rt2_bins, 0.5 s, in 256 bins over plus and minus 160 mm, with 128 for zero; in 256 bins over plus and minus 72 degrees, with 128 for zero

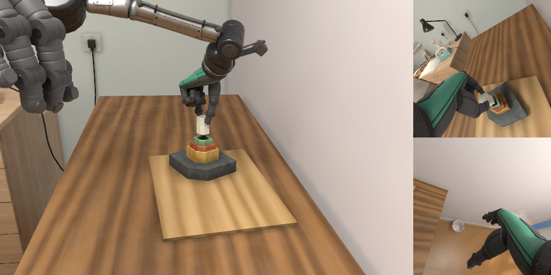R 496 32 1181, 0 0 -100, 100 0 0, 96, tips 15 -12 123, 21 106 124, 4 106 125, -13 107 122, -28 104 102. L 475 614 950, 0 0 -100, 81 -58 0, 8, tips 15 -30 124, 15 -61 126, 7 -45 62, -10 -42 56, -22 -42 51. Base. Camera 724 -172 1252, -27 88 -40, 95 30 3

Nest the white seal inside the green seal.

0 128 128 128 128 128 128 0 128 128 128 128 128 128 128 128 128 128 128 128 128 128 128 128 128 123 129 128 126 255 128 128 128 128 128 128 128 128 128 128 128 128 128 128 128 128 128 128
